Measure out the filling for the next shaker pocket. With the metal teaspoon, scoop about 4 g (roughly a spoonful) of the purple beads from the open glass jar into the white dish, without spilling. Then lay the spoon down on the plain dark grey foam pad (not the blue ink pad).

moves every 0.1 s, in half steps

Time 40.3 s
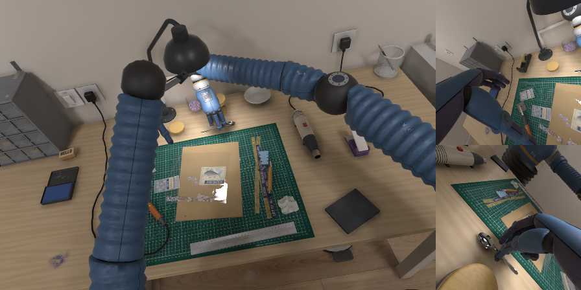C550 R467696442505600501531499405016t515526644i524558642m506558642r491532570e558638402 L432634382500600500579500439116t515527639i523389642m506389642r489388637e437639258

R500494496
hold
hold
hold
L500494496
L501492494
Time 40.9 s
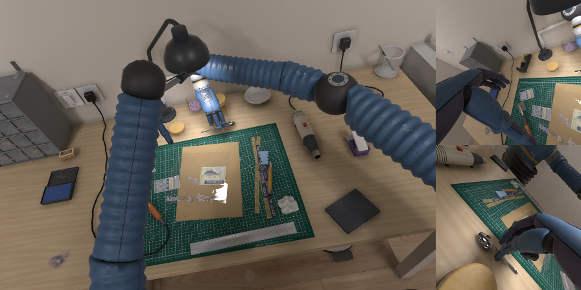C550 R467696442505600501531499405016t515526644i524558642m506558642r491532570e558638402 L432634382500600500579500439116t515527639i523389642m506389642r489388637e437638258

hold
hold
hold
R500502496502496501500
R500508496503494499500
R500514496
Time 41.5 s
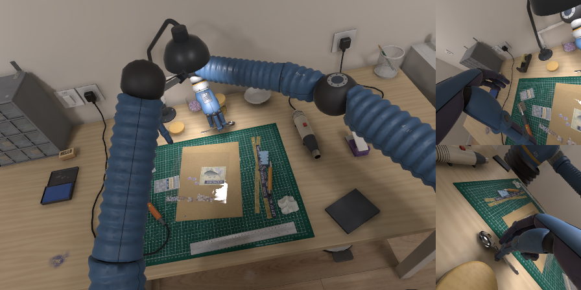C550 R467698442505600502533500406016t515526644i524558642m506558642r491532570e558638401 L432634382500600500579500439116t515527639i523389642m506389642r489388637e437638258

R499516497500498500500
R501512498
R502506496
hold
R503498495
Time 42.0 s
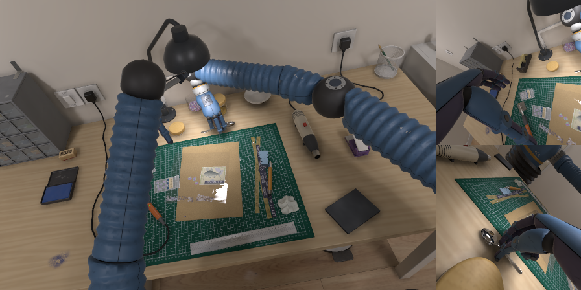C550 R467701443505600502534500406016t515526644i524558642m506558642r491532570e557640401 L432634382500600500579500439116t515527639i523389642m506389642r489388637e437638258

hold
Rt499499500
L501496498
Rt500504500i500498501m500497500
Rt500505500i500496501m500495500
Ri500495500m500495500
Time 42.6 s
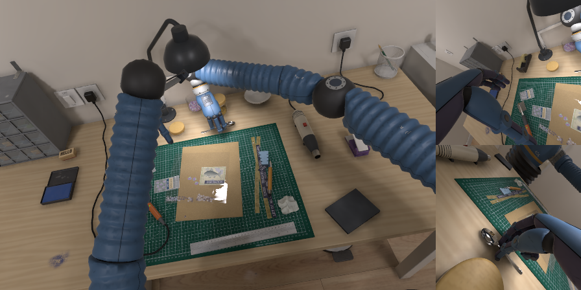C550 R467701442505600502534500406011t515528644i524555643m506554642r491532570e557640401 L432634382500600500579500439116t515527639i523389642m506389642r489388637e437638258

Rt500505500i500494500m500495500
Ri500494500m500495500
Rt500504500i500494500m500495500
Rt500499500i500499499m500498500
Rt500504500i499498499m500499499r500500499
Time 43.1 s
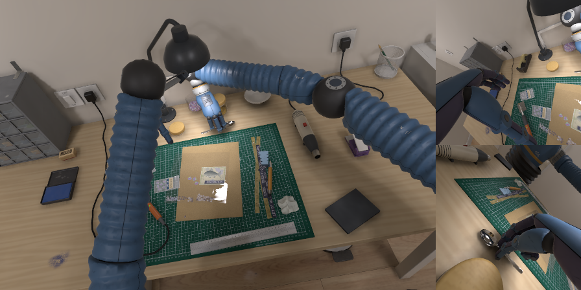C550 R467701442505600502534500406005t515529644i524549642m506549642r491532570e557640401 L432634382500600500579500439116t515527639i523389642m506389642r489388637e437638258

R502496496i499499499r500500496
R502490496
R501480494500502500500i500498499r500500496
R498468490500504500500
R489464481500510500500t501504500m500498499r500501498e482490487
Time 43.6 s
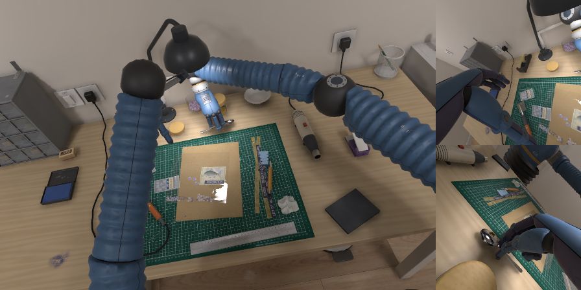C550 R466697441505600502532500405004t515530644i524549642m506549642r492532565e557639401 L432634382500600500579500439116t515527639i523389642m506389642r489388637e437638258

R475470464500518500500e484492488
R466478457501524503500
R462488459500528504500
R463492480499530511500
R465496503498526519500
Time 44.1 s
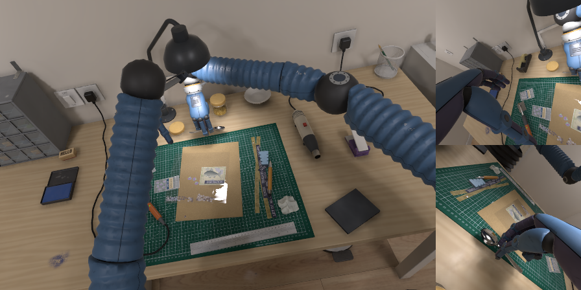C550 R456694434500600501509501400004t515530644i524549642m506549642r491533564e559637402 L432634382500600500579500439116t515527639i523389642m506389642r489388637e437638258

R470496521498524523500
R469496527499522524500
R473496524500518522500
R481498515500514518500e492510498
R491498509499510511500
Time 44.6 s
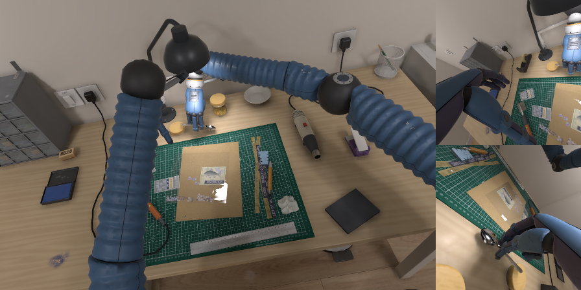C550 R448694441483598501492500400004t515530644i524549642m506549642r491533564e561640403 L432634382500600500579500439116t515527639i523389642m506389642r489388637e437638258

R496494503
R499496497501500503500
hold
hold
hold
hold
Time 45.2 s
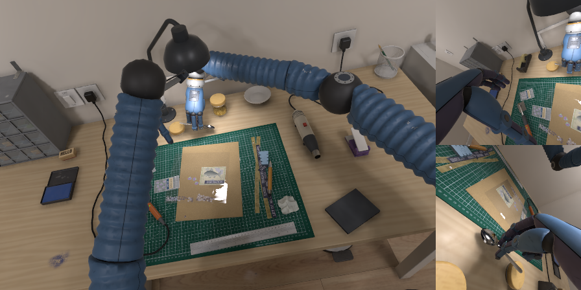C550 R448694441481598501491500400004t515530644i524549642m506549642r491533564e562640404 L432634382500600500579500439116t515527639i523389642m506389642r489388637e437638258

R503494495
R504492493
R504492493
hold
hold
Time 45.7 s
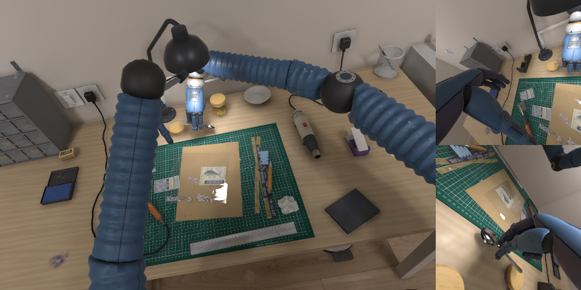C550 R448694440481598501491500400004t515530644i524549642m506549642r491533564e563639404 L432634382500600500579500439116t515527639i523389642m506389642r489388637e437638258

R501498498501496498500
R500502500503492499500
R500508500504486502500
R502512501505484503500
R502512501506488501500
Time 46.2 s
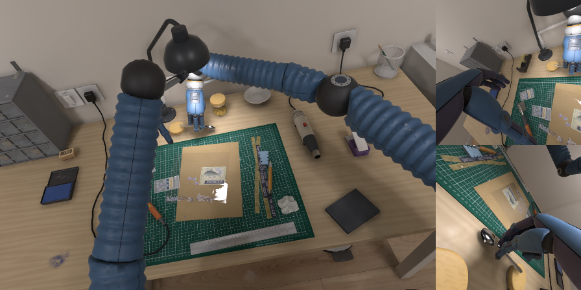C550 R448696441480598502500502400004t515530644i524549642m506549642r491533564e560640402 L432634382500600500579500439116t515527639i523389642m506389642r489388637e437638258

R503510499504492500500
R502506496
R502502496
hold
Rt500504500i500499500
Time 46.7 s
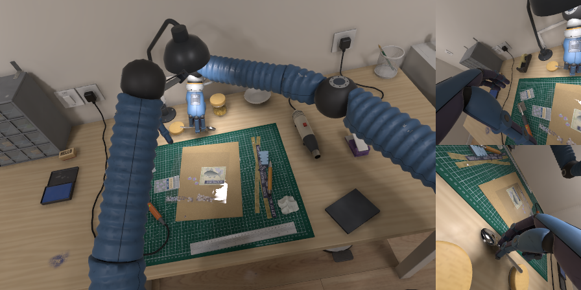C550 R448698442480598503504504400004t515530644i524549642m506549642r491533564e559641402 L432634382500600500579500439116t515527639i523389642m506389642r489388637e437638258

hold
hold
Rt500502500i499500500m500499500
Rt500499500i500500499m500499500
Ri500501500m500501500
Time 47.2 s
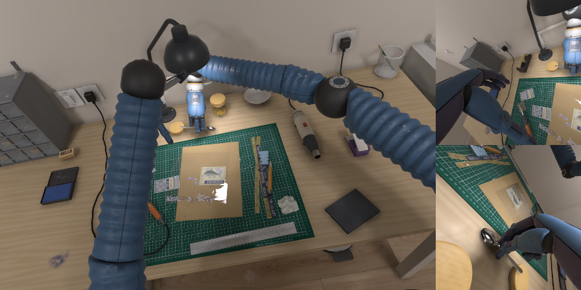C550 R448698442480598503504504400005t515530644i524549642m506549642r491533564e559641402 L432634382500600500579500439116t515527639i523389642m506389642r489388637e437638258

Rt500499500
Rt500499500i500501500m500502500
Rt500498500i500502500
Rt500495501i500505500m500505500
Rt500496500i500507500m500506500r500499503
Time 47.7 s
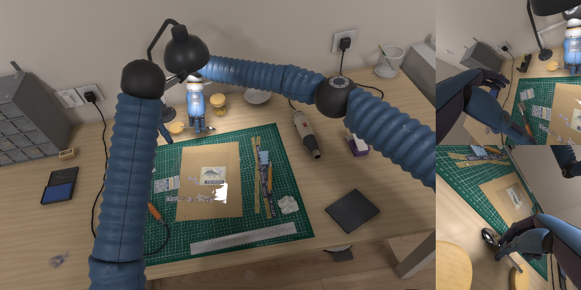C550 R448698442480598503504504400013t515526645i524554642m506554642r491533564e559641402 L432634382500600500579500439116t515527639i523389642m506389642r489388637e437638258

Rt500498500r500499505
Rt500501500
R502492496t500501500r500500503
R504484497
R504476495
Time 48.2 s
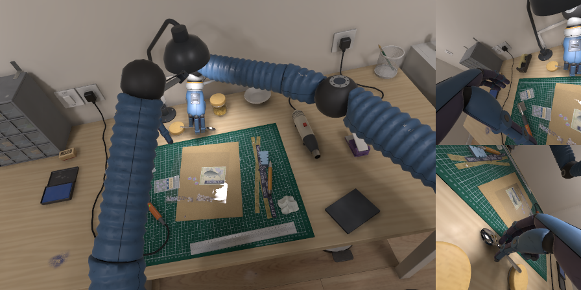C550 R448697442480598503504504400017t515525645i524558642m506557642r492532570e559641402 L432634382500600500579500439116t515527639i523389642m506389642r489388637e437638258

R505472494503500499500
R500476491511502496500
R489486490522506495500
R480492486529510494500e489478495
R478494485532510493500e484474492
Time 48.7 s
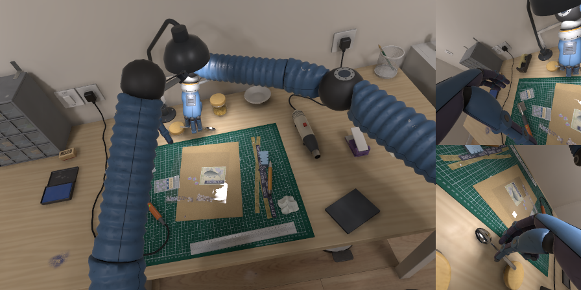C550 R446694441485597520499520402017t515525645i524558642m506557642r492532570e561636403 L432634382500600500579500439116t515527639i523389642m506389642r489388637e437638258

R478494485533510492500
R478498485533510492500
R477498484533510492500
R478496487533510492500
R479496488530510493500
